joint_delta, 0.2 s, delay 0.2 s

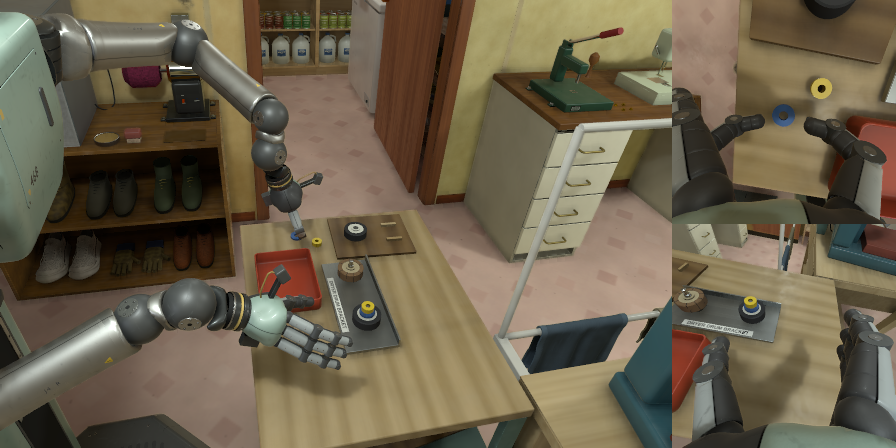R joints -19 6 -21 129 24 -45 68, 524 -144 124, 88 7 -47, 17 -97 17, 126, tips 0 -76 145, 23 74 147, 0 74 147, -23 74 147. L joints 78 46 -101 102 -66 -29 -124, 551 258 36, 29 9 -95, 6 -100 -7, 41, tips 0 31 129, 23 -99 133, 0 -28 131, -23 -99 132. Torso joints 831. Base. Camera 397 -691 769, 20 77 -60, 97 -22 4

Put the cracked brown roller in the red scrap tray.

R500500500500501500499500t500500500i500500500m500500500r500500500 L534466524504435526552502t500501500i500496497m500498500r500496497 B500500500
